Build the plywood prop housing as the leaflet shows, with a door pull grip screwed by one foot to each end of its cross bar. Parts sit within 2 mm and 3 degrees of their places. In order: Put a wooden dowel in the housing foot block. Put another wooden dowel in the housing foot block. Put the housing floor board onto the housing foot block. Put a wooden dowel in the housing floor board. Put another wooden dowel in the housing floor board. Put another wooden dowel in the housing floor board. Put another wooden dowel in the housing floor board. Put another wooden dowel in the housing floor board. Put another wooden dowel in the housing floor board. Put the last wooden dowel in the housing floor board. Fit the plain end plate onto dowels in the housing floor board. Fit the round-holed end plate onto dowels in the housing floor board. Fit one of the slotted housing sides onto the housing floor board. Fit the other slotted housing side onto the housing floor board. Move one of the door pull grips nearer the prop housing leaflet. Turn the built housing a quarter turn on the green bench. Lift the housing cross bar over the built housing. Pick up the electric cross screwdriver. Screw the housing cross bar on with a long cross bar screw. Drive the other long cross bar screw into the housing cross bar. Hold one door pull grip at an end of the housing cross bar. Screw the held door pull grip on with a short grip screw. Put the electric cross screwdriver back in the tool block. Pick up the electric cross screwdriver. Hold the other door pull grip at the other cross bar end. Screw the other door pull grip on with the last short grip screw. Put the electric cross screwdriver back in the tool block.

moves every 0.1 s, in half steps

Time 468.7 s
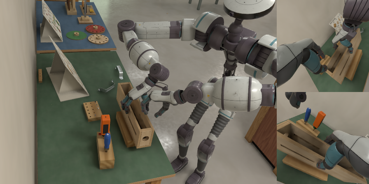C536 R525730521501600500405500469073t522513654i530606655m506607654e503666635 L542700484480598507593522472031t521468653i530416655m506417654e679617435

R498494501500484500500
R498494501500478500500t501541492
R496494502500474500500
R496494502500472500500t496541491i500471496m501487498
R496494502498470501500t494541491m501488498
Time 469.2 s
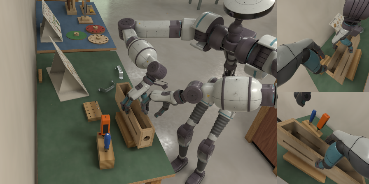C536 R524730521501600501412501453072t528512654i528606654m505604655e503665641 L542700484480598507593522472031t521468653i530416655m506417654e679617435

R497494504498470501500t492541491e503482539
R497494504498470501500t491541491
R497494504498468501500i502471496
R497494504498468501500t490541491
R497494504497468499500t489541491m502488498
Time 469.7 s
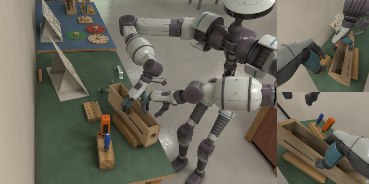C536 R523730522500600501424500435072t528512654i528606654m505604655e504662648 L542700484480598507593522472031t521468653i530416655m506417654e679617435

R495494504497468499500t489541491
R495494503498468501500t488541491
R496494502498468501500i502471497
R496494502498468501500t490541491
R497494504500468500500t490541491
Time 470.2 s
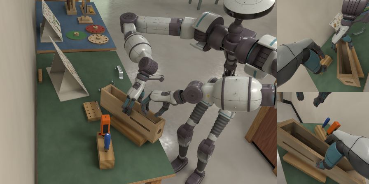C536 R522730522500600500442500419073t525512654i528606655m506605655e505661655 L542700484480598507593522472031t521468653i530416655m506417654e679617435

R495494504500468500500e504480527
R497494504497468499500t490541491
R497494504497468499500i502471497
R497494504500468500500t491541491i502471496
R496494502500468500500
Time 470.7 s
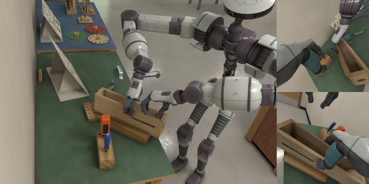C536 R522730523500600500460500408073t523512654i529606655m506606655e506658660 L542700484480598507593522472031t521468653i530416655m506417654e679617435

R496494502500468500500
R497494504499468498500i501472496
R497494504500468500500
R497494504500470500500
R499494503500470500500
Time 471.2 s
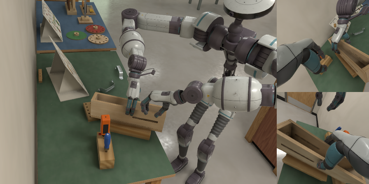C536 R521730524499600500483500401073t520512653i530606655m507606655e507656662 L542700484480598507593522472031t521468653i530416655m506417654e679617435

R496494502500468500500
R496494502502468499500t494541491
R499494503502468499500e497486499
R499494503500470500500t495541491
R499494503500470500500
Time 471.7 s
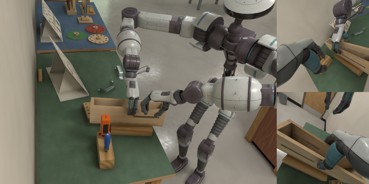C536 R520730524500600500509500400073t520512653i530606655m507606655e507655663 L542700484480598507593521472031t521468653i530416655m506417654e679617435

R497494504502470499500
R499494503502472499500
R498494501500480500500
R500494500500486500500t496541492
R501494502501490502500
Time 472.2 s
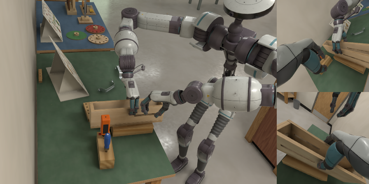C536 R519730525500600499525499403073t519512653i530605655m507606655e506655661 L542700484480598507593521472031t521468653i530416655m506417654e679617435

hold
R501494502502494499500t500541492
R501494502502496499500i500473497m499485498
Rt501541492
hold
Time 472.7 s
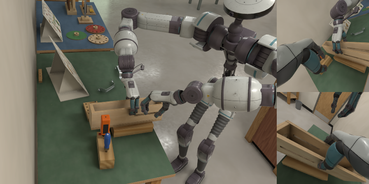C536 R519730525500600500528500404073t517512653i531605655m507606655e506655661 L542700484480598507593521472031t521468653i530416655m506417654e679617435

Rt502541492
hold
Rm499485497
Rt503541492
hold
hold
Rt504541492
hold
Rt504541492
Rt504541492
Rt505541492
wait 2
R485494496t505541492
R469494491500502500500t506541492
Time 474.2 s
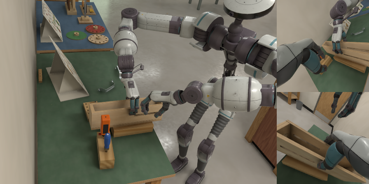C536 R518730525500600500529500404073t520512653i532605655m506606655e506655661 L542700484480598507593521472031t521468653i530416655m506417654e679617435

R452494488498504501500
R444494485t503542492m499486498e496494487
R436494482499502503500
R431494477
R430494478
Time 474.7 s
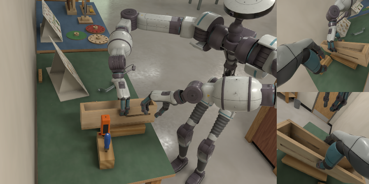C536 R507730521500600500527500404073t522512654i532605655m506606655e505655656 L542700484480598507593521472031t521468653i530416655m506417654e679617435

R430494478
R430494478i498473497
R428494479i498473497e492502466
R428494479i498473496e492498466
R428494479
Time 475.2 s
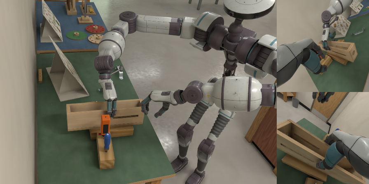C536 R488730516500600500527500404073t523512654i531606655m505606655e503657648 L542700484480598507593521472031t521468653i530416655m506417654e679617435

R430494478i499472496
R431494480
R431492480
R431492480t500542492
R430494478e495500452
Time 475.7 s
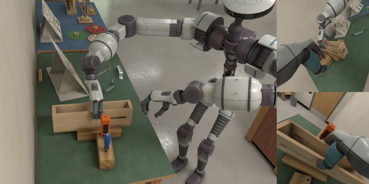C536 R471730510500600499527499404073t522512654i531605655m505606655e502660638 L542700484480598507593521472031t521468653i530416655m506417654e679617435

R431492477501502502500m501486498e495498449
R435492480e498500450
R440492482e500502453
R455492489e501500464
R472492491e499500476
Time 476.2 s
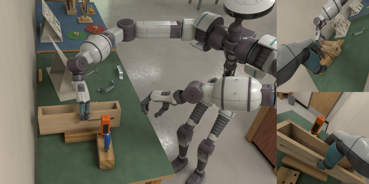C536 R456730506500600500527499404073t521512654i531605655m506606655e502661626 L542700484480598507593521472031t521468653i530416655m506417654e679617435

R485492496e499496489
R492492497
hold
hold
hold
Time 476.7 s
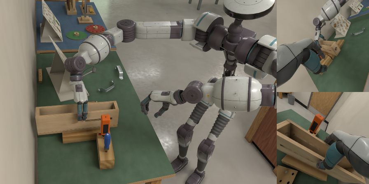C536 R454730505500600500527500404073t521512654i531605655m506606655e501661624 L542700484480598507593521472031t521468653i530416655m506417654e679617435

hold
hold
Rt502542492
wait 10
R497492499500500500500
R496494497500498500500
R494494496
R494494496500496500500
R493496495498496501500
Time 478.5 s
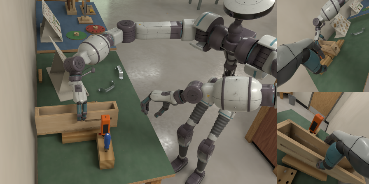C536 R453730505500600499529499404073t522512654i531605655m506606655e502661622 L542700484480598507593521472031t521468653i530416655m506417654e679617435

R495496494499496503500
R493496495501496502500
R490496494500496500500
R488496494
R488496494t499542492m501487498
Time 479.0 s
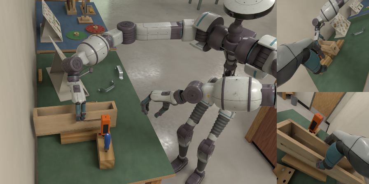C536 R451730503500600499531499405073t524512654i531605655m506605655e502662619 L542700484480598507593521472031t521468653i530416655m506417654e679617435

R488496494
R487498495i498473496
R487498495
R485498496
R487498495
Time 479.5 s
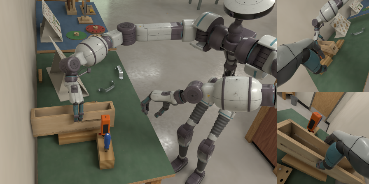C536 R448730502500600499531499405073t523512654i531605655m506605655e502662616 L542700484480598507593522472031t521468653i530416655m506417654e679617435

R488498497
R488498497
R485498496t499542492
R480498496
R500502500500500500500t500542491m499487497
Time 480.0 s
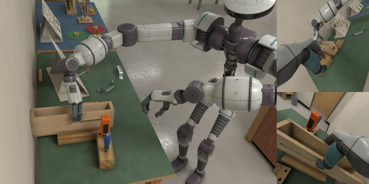C536 R447730502500600499532499405073t526512654i531605655m507605655e502663613 L542700484479598507593522472031t521468653i530416655m506417654e679617435

R501500502
hold
Rt500542492
hold
Rt500541492i500472497m500486498
